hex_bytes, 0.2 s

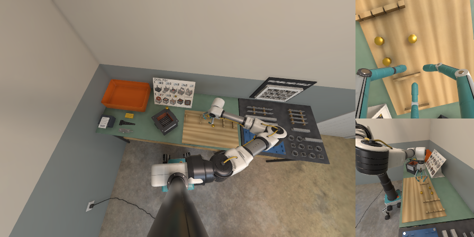R 286 1044 427, 0 100 0, -78 0 -62, 42, tips 0 -27 199, 24 13 199, -23 14 200. Base. Camera 1975, 0 92 39, 100 1 0

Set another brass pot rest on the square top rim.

9897299117F17F55B7C31800800800800800800800800800800800800
